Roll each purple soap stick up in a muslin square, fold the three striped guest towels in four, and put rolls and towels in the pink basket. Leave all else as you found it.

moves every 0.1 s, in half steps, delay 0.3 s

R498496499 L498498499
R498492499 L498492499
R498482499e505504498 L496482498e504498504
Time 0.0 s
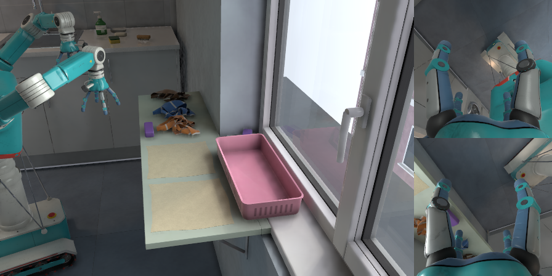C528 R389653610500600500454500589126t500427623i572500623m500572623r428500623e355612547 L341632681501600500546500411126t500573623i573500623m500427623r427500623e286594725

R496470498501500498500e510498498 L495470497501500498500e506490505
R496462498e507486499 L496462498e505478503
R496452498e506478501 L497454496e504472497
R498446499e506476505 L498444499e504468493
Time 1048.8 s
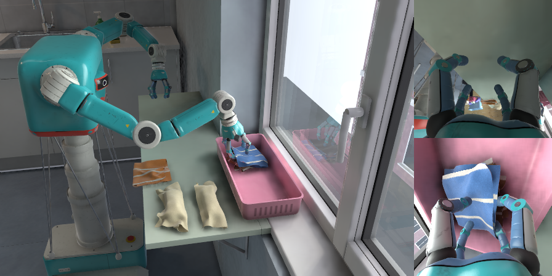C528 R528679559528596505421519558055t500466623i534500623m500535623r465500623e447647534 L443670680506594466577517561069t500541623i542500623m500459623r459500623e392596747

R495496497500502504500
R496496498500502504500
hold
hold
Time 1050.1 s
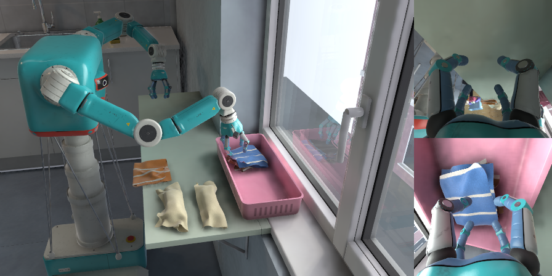C528 R526676559524597504421517559055t500466623i534500623m500534623r465500623e448646534 L443670680506594466577517561069t500541623i542500623m500459623r459500623e392596747

R492474498500500496500
R492470498500500496500
R489466499501500494500
R489460499502500492500
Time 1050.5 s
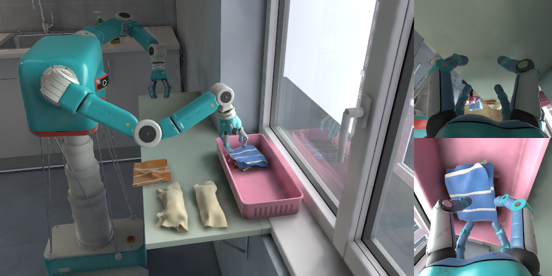C528 R525672558526596505421518558055t500466623i534500623m500534623r465500623e448646532 L443670680505594466577517561069t500541623i542500623m500459623r459500623e392596747

R487460498502500492500e496506498
R487458498502500492500
R487460498501500494500
R490460497501500494500
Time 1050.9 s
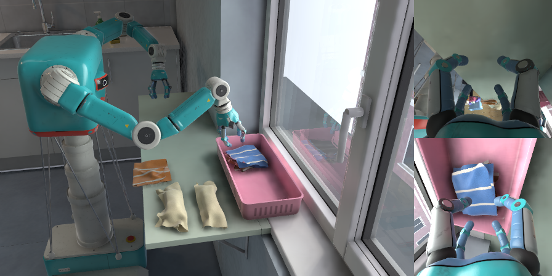C528 R523664558531595505422522558055t500466623i534500623m500534623r465500623e447647531 L443670680505594466577517561069t500541623i542500623m500459623r459500623e392596747

R492468498501500494500
R494478499
R496488500501500498500
R498492499
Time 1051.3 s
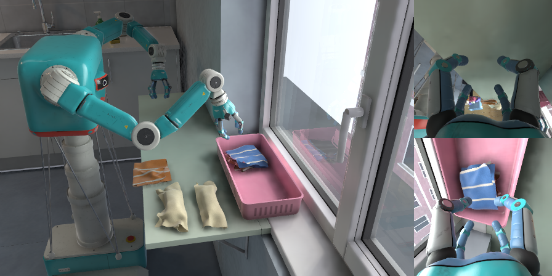C528 R521656558536593506423526559055t500466623i534500623m500534623r465500623e447646530 L443670680505594466577517561069t500541623i542500623m500459623r459500623e392596747

hold
hold
B499500500
B491500500
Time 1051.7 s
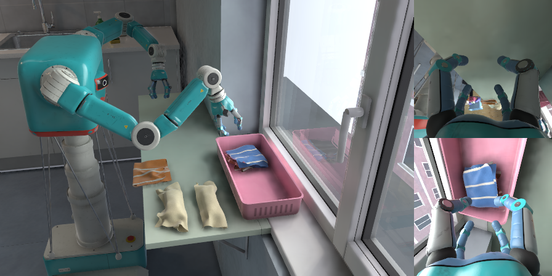C528 R521654557537593507424527559055t500466623i534500623m500534623r465500623e447646530 L443670680506594466577517561069t500541623i542500623m500459623r459500623e392596747

B477500500
B463500500
B454500500
R496496500 B452500500
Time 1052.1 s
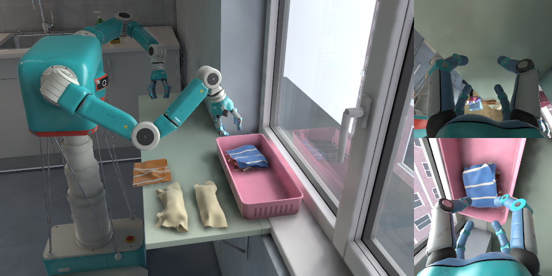C528 R519655557537593506423526559055t500466623i534500623m500534623r465500623e442646529 L441670680505594466577518561069t500541623i542500623m500459623r459500623e387596747

B455500500
B464500500
B479500500
hold
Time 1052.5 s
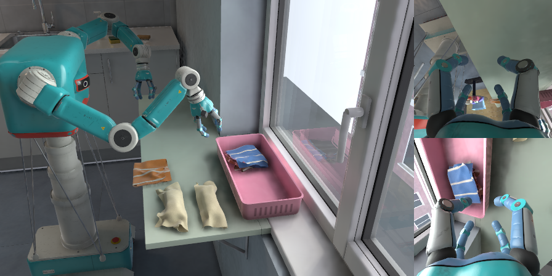C528 R498654554537593507424527559055t500466623i534500623m500534623r465500623e423646526 L420670677506594466577517561069t500541623i542500623m500459623r459500623e367596744

hold
hold
hold
hold
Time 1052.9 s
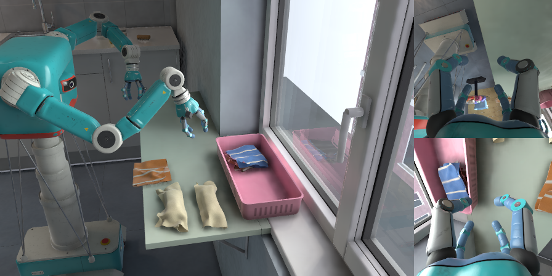C528 R491654553537593507424527559055t500466623i534500623m500534623r465500623e417646525 L413670676506594466577517561069t500541623i542500623m500459623r459500623e362596743

hold
hold
hold
R482502496501500494500t500495500i504500500m500505500r496500500
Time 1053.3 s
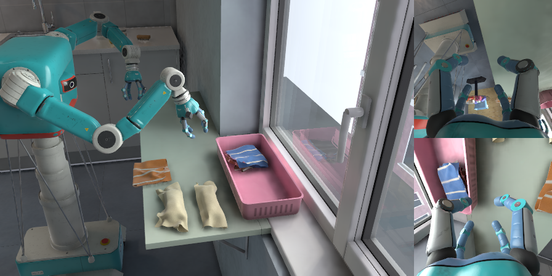C528 R491654553537593507424527559055t500466623i534500623m500534623r465500623e417646525 L413670676505594466577517561069t500541623i542500623m500459623r459500623e362596743

R466510492503500486500t500493500i507500500m500507500r493500500
R450514488504500478500m500507500
R439518488504500473500t500496500
R435520488505500471500
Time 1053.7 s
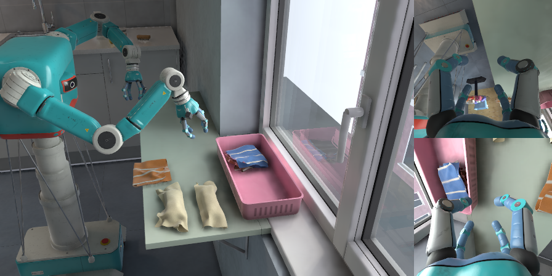C528 R489654553539592507424528559056t500465623i535500623m500535623r465500623e416648525 L413670676505594466577517561069t500541623i542500623m500459623r459500623e362596743

R435520488505500471500e417570470
R436520486505500471500e409564472
R436522486505500471500e401558471
R435522488505500471500e394552472
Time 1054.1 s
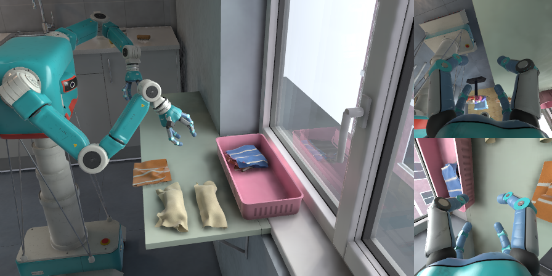C528 R476659550558581510432542560069t500459623i541500623m500541623r459500623e398667516 L413670676505594466577517561069t500541623i542500623m500459623r459500623e362596743

R435520488505500471500e388546473
R436520486505500471500e378538475
R437520487505500471500e370528478
R437522487505500471500e365516484
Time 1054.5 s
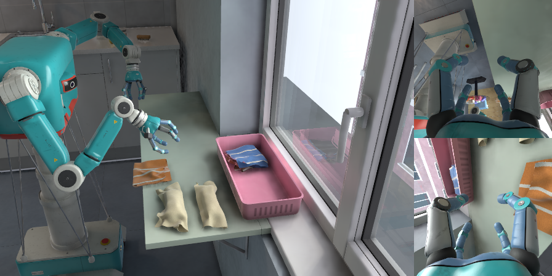C528 R462664547575565512443554562070t500458623i541500623m500541623r459500623e374678510 L413670676505594466577517561069t500541623i542500623m500459623r459500623e362597743

R439522488505500471500e365506489
R445518490504500479500e386498492
R448516492504500488500e408490497
R451516491502500492500e416486498
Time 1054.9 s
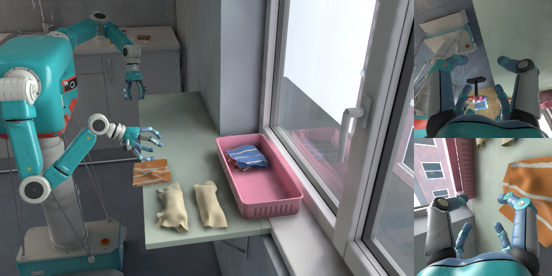C528 R448669544587547514456563564070t500458623i541500623m500541623r459500623e345682506 L413670676506594466577517561069t500541623i542500623m500459623r459500623e362596743

R453518492502500492500e418482499
R453518492502500492500e421478501
R455518491501500494500e425476503
R462522492501500494500e435476505
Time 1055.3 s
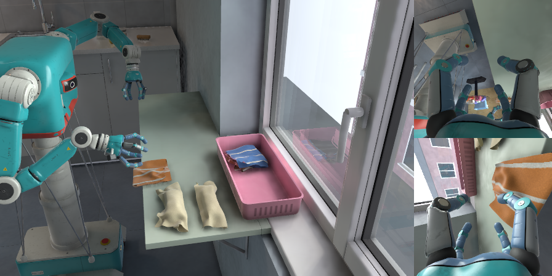C528 R437672542591538515462566565070t500458623i541500623m500541623r459500623e326679505 L413670676506594466577517561069t500541623i542500623m500459623r459500623e362596743

R469526496e447480507
R479532496e464486509
R487534498e476490508
R492536498e483494507
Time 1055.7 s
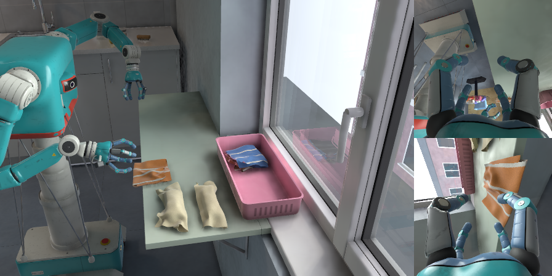C528 R428677540593533515465567566070t500458623i541500623m500541623r459500623e311674507 L413670676506594466577517561069t500541623i542500623m500459623r459500623e362596743

R492536498499500502500e487496509
R494528499e490498506
R496518498e496498504
R498508499e496500503
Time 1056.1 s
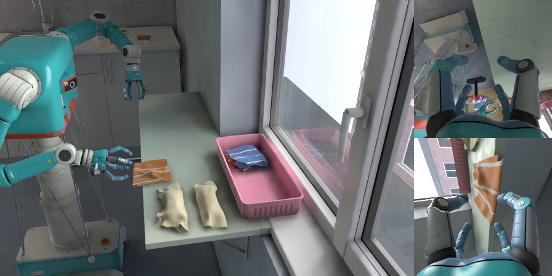C528 R425686540593533515465567566070t500458623i541500623m500541623r459500623e307673508 L413670676506594466577517561069t500541623i542500623m500459623r459500623e362596743

Re499500502
hold
hold
R504498500
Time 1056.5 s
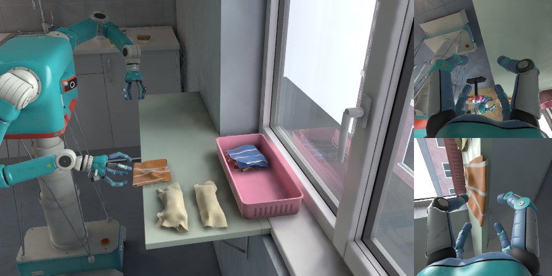C528 R424689540593534515465567566070t500458623i541500623m500541623r459500623e306672509 L413670676506594466577517561069t500541623i542500623m500459623r459500623e362596743

R511498501
R517498502
R521498504
R521498504
R521498504
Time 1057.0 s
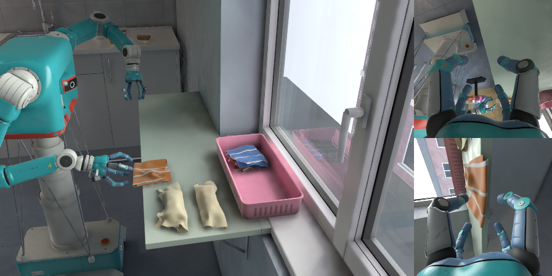C528 R426689540593534515465567566070t500458623i541500623m500541623r459500623e309674509 L413670676506594466577517561069t500541623i542500623m500459623r459500623e362596743

R521498504
R521498504
R521500504
R521500504
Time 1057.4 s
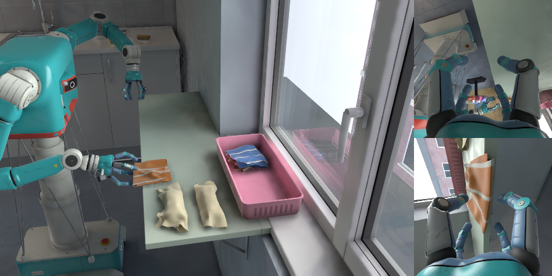C528 R430689541593534515465567566070t500458623i541500623m500541623r459500623e313676509 L413670676506594466577517561069t500541623i542500623m500459623r459500623e362596743

R516498504
R510498503
hold
R502498501
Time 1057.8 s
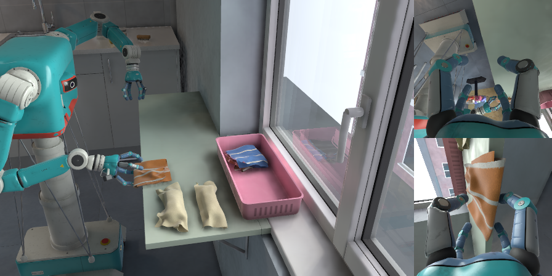C528 R436690542593534515465567566070t500458623i541500623m500541623r459500623e319678509 L413670676506594466577517561069t500541623i542500623m500459623r459500623e362596743

R500498500
hold
hold
hold
